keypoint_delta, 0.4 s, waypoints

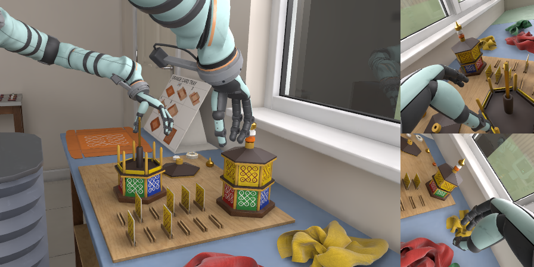R 52 145 554, 0 100 0, 64 0 77, 23, tips 13 21 105, 18 57 105, 3 57 105. L -129 240 964, -4 90 -43, -99 2 14, 76, tips 13 5 104, 18 -83 105, 3 -84 105. Base. Camera 415, 1 25 97, 100 -3 0

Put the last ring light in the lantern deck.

R500500500t500500499i500501500m500501500 L511504573554503473526504546t500495500i500506500m500507500 B500500500
